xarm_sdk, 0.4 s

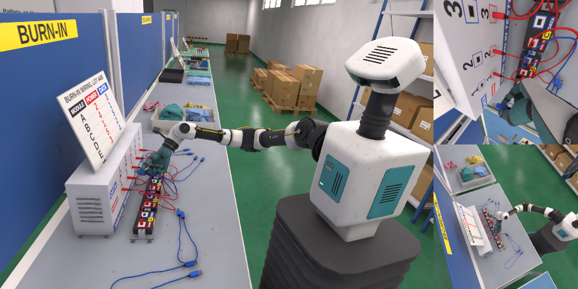R 547 -449 1053, 72 69 1, 10 -10 -99, 1, tips 16 36 124, 17 57 125, 7 46 62, -10 43 55, -22 42 50. Base. Camera 582 451 1619, -31 -84 -44, -95 31 8
arm.set_servo_cartesian([547.0, -448.7, 1052.9, -89.6, -8.0, -46.1])
arm.set_gripper_position(7)
arm.move_thumb(16.0, 35.7, 124.5)
arm.move_index(17.2, 57.3, 125.4)
arm.move_middle(6.8, 45.6, 62.3)
arm.move_ring(-10.4, 43.0, 55.4)
arm.move_little(-22.1, 41.7, 50.3)
base.move(0.0, 0.0, 0.0)

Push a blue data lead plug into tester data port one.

arm.set_servo_cartesian([578.9, -467.8, 1027.5, -89.5, -0.2, -55.1])
arm.set_gripper_position(0)
arm.move_thumb(16.9, 50.4, 119.6)
arm.move_index(19.0, 43.0, 120.1)
arm.move_middle(6.7, 44.8, 63.0)
arm.move_ring(-10.6, 42.9, 55.3)
arm.move_little(-21.4, 41.8, 51.1)
base.move(0.2, 0.0, 0.0)
